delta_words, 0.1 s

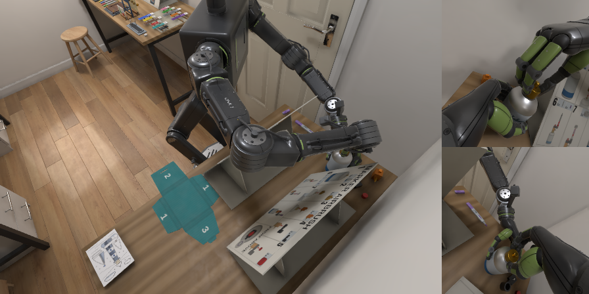R 362 681 469, -1 100 1, 61 0 80, 26, tips 15 26 125, 24 66 125, 6 66 126, -10 40 66, -21 39 59. L 361 757 467, -53 42 -74, -82 0 58, 59, tips 15 -10 124, 22 -83 126, 4 -85 125, -13 -84 121, -28 -80 109. Base. Camera 825, -7 80 60, 100 9 0

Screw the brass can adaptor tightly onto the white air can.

R right 0 cw 10 close 18t502519494i499493498m499491496r500500497l501500498 L right 0 tipaway 0 close 15t501479497i500511499m500506499r501503500l500500500 B500500500
